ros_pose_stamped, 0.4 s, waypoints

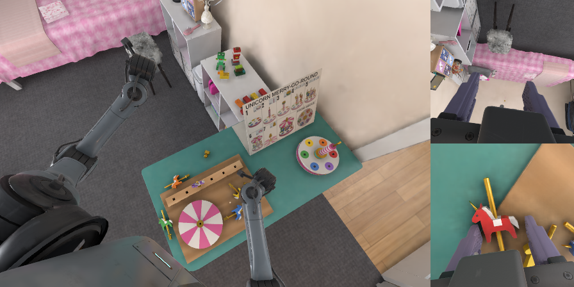R 402 -64 23, 1 -7 -100, -95 -30 1, 65. L 488 585 314, 36 63 -69, -87 50 0, 65. Base. Head 35 69. Camera 206 32 880, 30 21 -93, 58 -82 0
right_pose: {position: {x: 0.4021, y: -0.0635, z: 0.0232}, orientation: {x: 0.807, y: -0.589, z: 0.024, w: 0.024}}
right_gripper: {position: 0.0646}
left_pose: {position: {x: 0.4882, y: 0.5849, z: 0.3138}, orientation: {x: -0.459, y: 0.796, z: 0.197, w: 0.341}}
left_gripper: {position: 0.0648}
base: {forward: 0.0000, left: 0.0000, turn_left: 0.000}
head: {pan: 0.615, tilt: 1.200}

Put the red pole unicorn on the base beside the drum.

right_pose: {position: {x: 0.4023, y: -0.0632, z: 0.0235}, orientation: {x: 0.807, y: -0.589, z: 0.025, w: 0.023}}
right_gripper: {position: 0.0377}
left_pose: {position: {x: 0.4882, y: 0.5849, z: 0.3139}, orientation: {x: -0.459, y: 0.796, z: 0.197, w: 0.341}}
